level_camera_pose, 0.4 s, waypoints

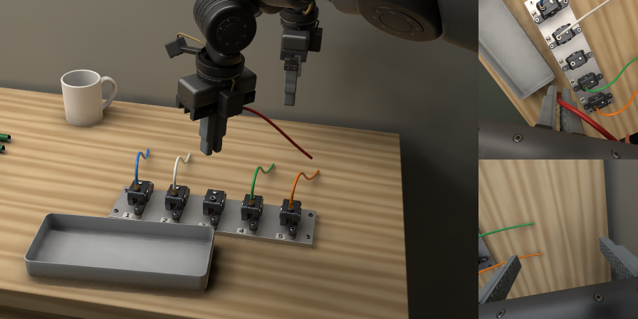R 124 602 1170, 0 100 0, 17 0 99, 110. L -22 568 895, -7 100 5, 79 3 61, 7. Camera 753, 2 55 83, 100 -4 0
R531651543500600500517500599110 L495642474493600505579503561007

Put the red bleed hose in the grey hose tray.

L493644471492600505599508493000
